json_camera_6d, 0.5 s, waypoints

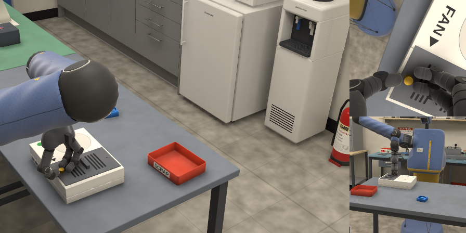R -348 170 1551, -4 86 50, 53 -41 74, 19, tips 0 -22 158, 15 20 160, -15 20 160. Camera 1020, 5 -86 -51
{"arm": {"position": [-0.348, 0.170, 1.551], "rotation": [-0.846, -0.297, 0.442, 0.531, -0.405, 0.744], "gripper": 0.019, "thumb": [0.000, -0.022, 0.158], "index": [0.015, 0.020, 0.160], "middle": [-0.015, 0.020, 0.160]}}

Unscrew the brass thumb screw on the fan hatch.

{"arm": {"position": [-0.347, 0.170, 1.550], "rotation": [-0.724, -0.374, 0.580, 0.689, -0.336, 0.643], "gripper": 0.017, "thumb": [0.000, -0.020, 0.158], "index": [0.015, 0.018, 0.160], "middle": [-0.015, 0.018, 0.160]}}
